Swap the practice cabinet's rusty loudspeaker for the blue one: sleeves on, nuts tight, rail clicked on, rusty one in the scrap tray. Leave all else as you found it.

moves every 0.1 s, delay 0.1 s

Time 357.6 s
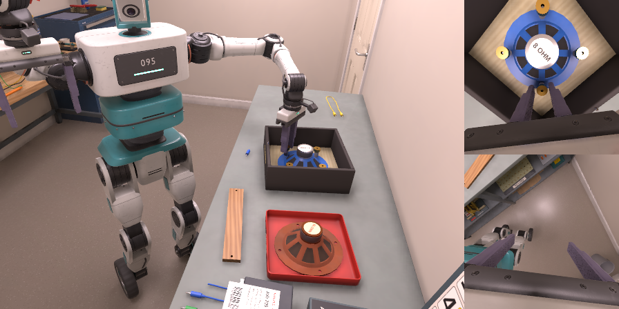C534 R391592423500600500418500442128e322545443 L556669512500600500465500406034e543592585

L500500500500440500500
L500500499500440500500
L500500500500440500500
L500500500499441500500e500497501
L500500500499441500500
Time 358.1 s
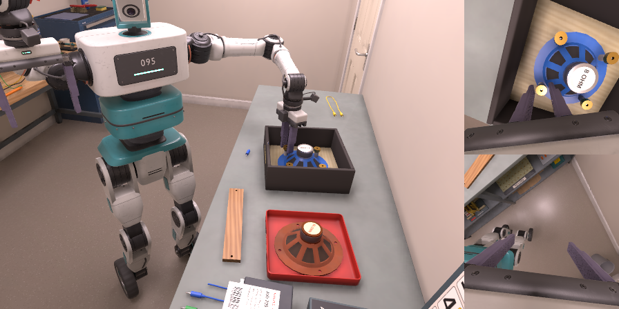C534 R391592423500600500418500442128e322545443 L556669512500600500569500428034e543592585

L500500500500440500500
L500501500500440500500
L500500500500441500500
L500499500500441500500
L500500500500440500500
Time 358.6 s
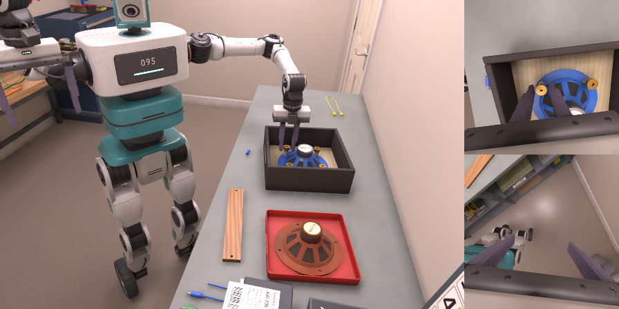C534 R391592423500600500418500442128e322545443 L556669512500600500598500520034e543592585

L500501500500440500500
L500500500500441500500
L500500500500441500500e501497499
L500500500500440500500
L500499500500440500500
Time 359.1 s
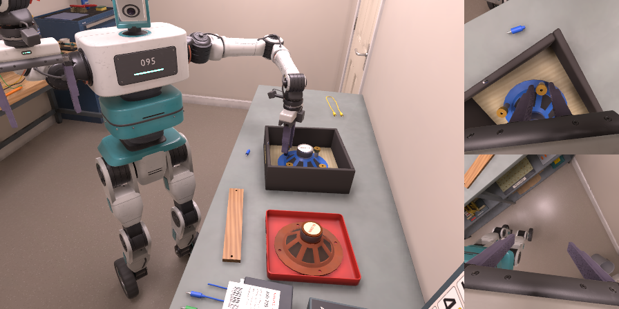C534 R391593423500600500418500442128e322545443 L556669512500600500525500597034e543591585

L499500501500441500500
L500500500500441500500
L501500500500442500500
L500500500500448500500
L500500500500457500479
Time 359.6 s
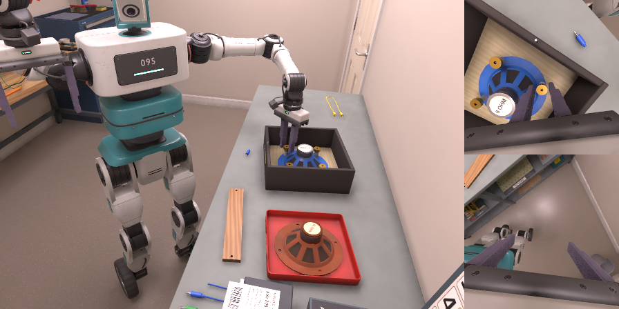C534 R391592423500600500418500442128e322545443 L556669512500600500425500566034e542592585

L500500500500472500500
L500500500500486500500
L500500500500495500500
hold
hold
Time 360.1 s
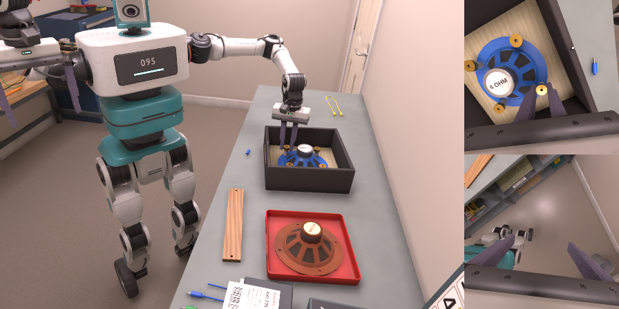C534 R391592423500600500418500442128e322545443 L556669512500600500406500535024e542592585

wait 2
L500500499500512500500
L500500499500525500500
L500500499500541500500
L500500499500553500500
L500500499500558500500e501497499
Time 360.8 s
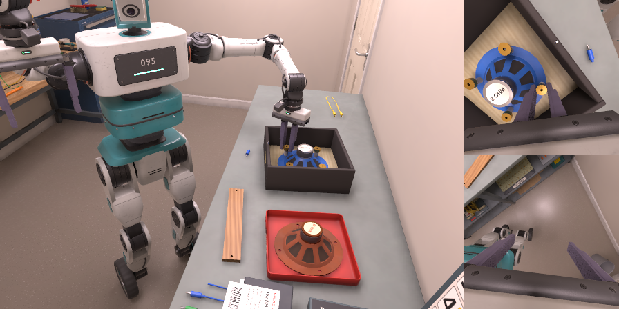C534 R391592423500600500418500442128e322545443 L556669512500600500432500573024e542592585

L500500500500559500500
L500500500500560500500
L500500500500560500500
L500500500500560500500
L500500500500560500500
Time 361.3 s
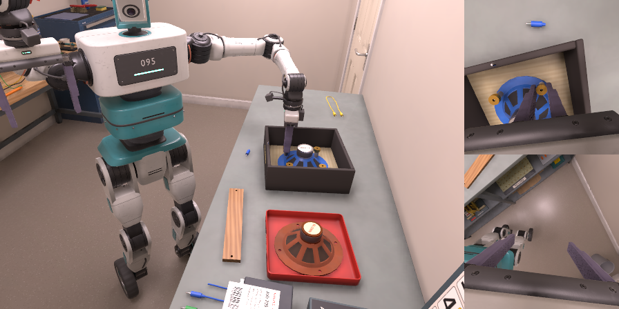C534 R391592423500600500418500442128e322545443 L556669512500600500546500589024e543592585

L500500500500559500500
L500500500500559500500
L500500500500560500500
L500500500500560500500
L500500500500559500500e501495500
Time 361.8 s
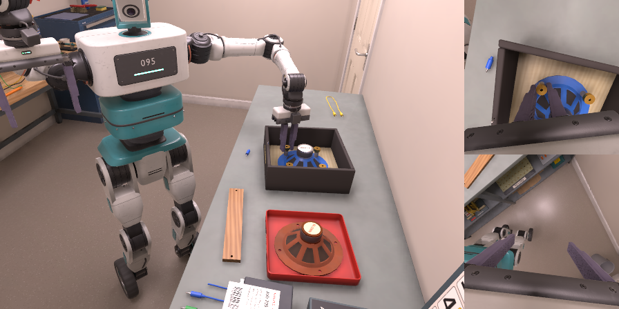C534 R391592423500600500418500442128e322545443 L556669512500600500600500508024e542592585

L500500500500559500500
L500500500500560500500
L501500500500560500500
L501500500500560500500
L501500500500559500500
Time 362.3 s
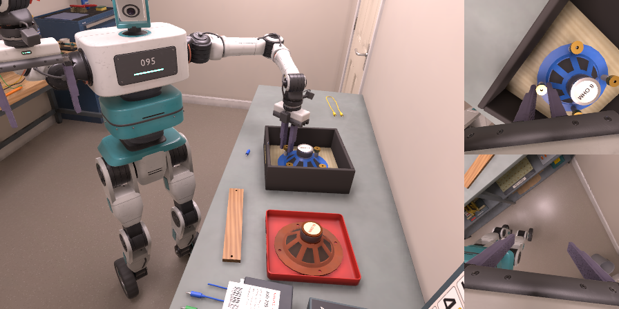C534 R391592423500600500418500442128e322545443 L556669512500600500541500409024e543591585

L501500500500559500500
L501500500500560500500
L501500500500560500500
L501500500500557499500
L501500500500546499500
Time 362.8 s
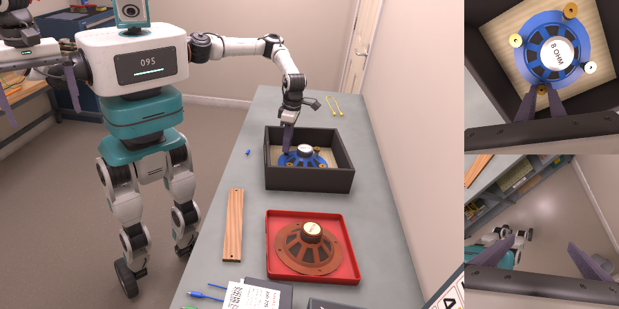C534 R391592423500600500418500442128e322545443 L556669512500600500437500422024e543592585

L501500499500532500510
hold
L501500499500497500500
L501500499500472499500
L501500499500451499500
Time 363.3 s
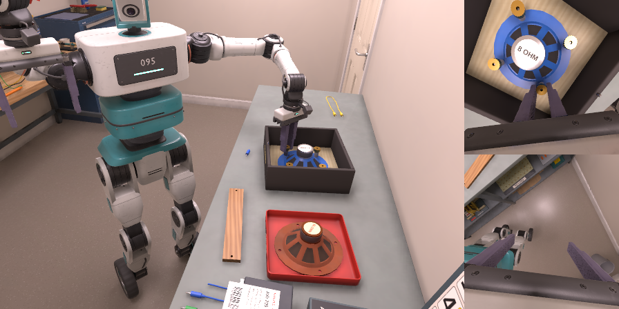C534 R391592423500600500418500442128e322545443 L556669512500600500423500436034e543592585

L499501500499442500500
L499501501499441500500e500497501
L500500501500440501500
L500499500500440501500
L500500500500440500500
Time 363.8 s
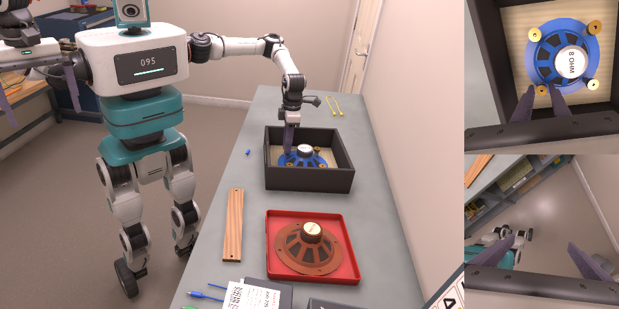C534 R391592423500600500418500442128e322545443 L556669512500600500521500402034e543591585

L500500500500441500500
L500500500500441500500
L500500500500440500500
L500500500500440500500
L500500500500441500500
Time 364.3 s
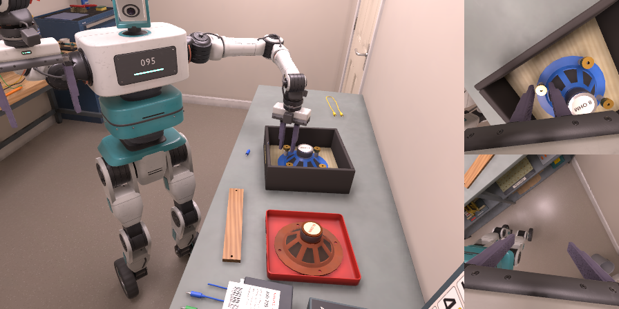C534 R391592423500600500418500442128e322545443 L556669512500600500597500476034e542592585

L500500499500441500500e501497500
L500500500500440500500
L500499500500440500500
L499500501500441500500
L500500500500441500500
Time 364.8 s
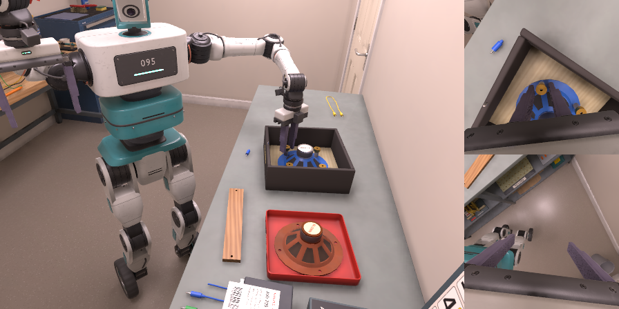C534 R391592423500600500418500442128e322545443 L556669512500600500564500577034e543592585

L500501500500440500500
L500501500500440500500
L500500500500441500500
L500500500500441500500
L500500500500442500500
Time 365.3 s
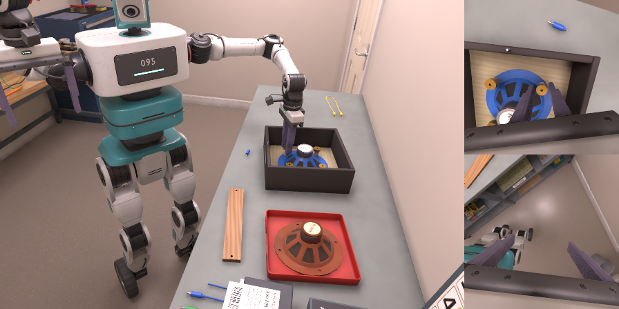C534 R391592423500600500418500442128e322545444 L556669512500600500449500586034e542592585

L500499500500448500500
L500500500500457500479e501497499
L500500500500472500500
L500500500500486500500
hold
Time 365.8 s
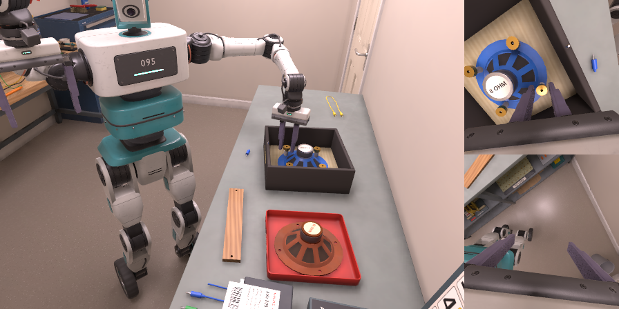C534 R391592423500600500418500442128e322546444 L556669512500600500407500537031e542592585

L501500500500499500500
hold
hold
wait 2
L500500500500511500500
L500500500500525500500
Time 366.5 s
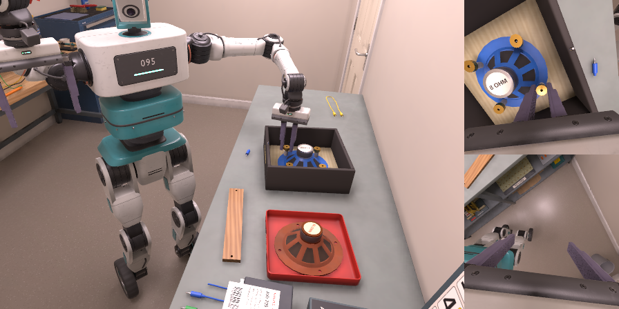C534 R391592423500600500418500442128e322545444 L556669512500600500409500541025e542592585

L500500500500541500500
L501500500501553500500
L501500500501558500500
L501500500500559500500
L501500500500560500500
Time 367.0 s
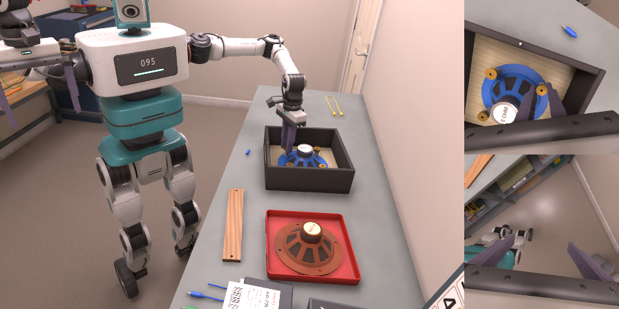C534 R391592423500600500418500442128e322545444 L556669512500600500480500598024e542592585

L501500500500560500500
L501500500500560500500
L501500500500559500500
L501500500500559500500e500498501
L501500500500560500500
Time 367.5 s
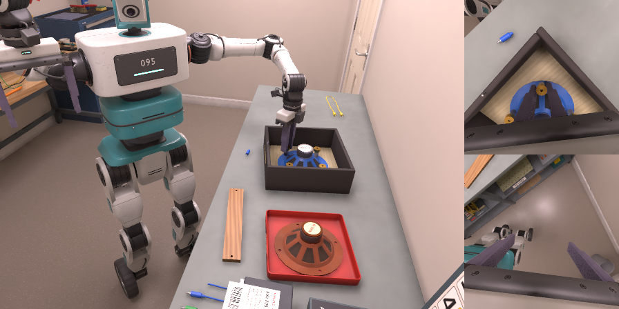C534 R391592423500600500418500442128e322545443 L556669512500600500580500560024e542592585

L500500500500560500500
L500500500500560500500
L500500500500560500500
L500500500500559500500
L500500500500559500500
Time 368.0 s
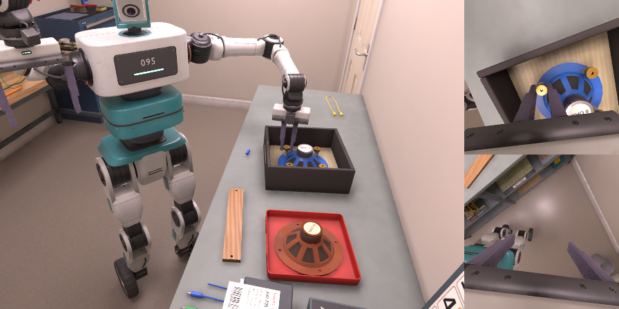C534 R391592423500600500418500442128e322545443 L556669512500600500589500454024e542592585

L500500500500560500500e501496500
L500500500500560500500
L500500500500560500500
L500500500500560500500
L500500500500559500500
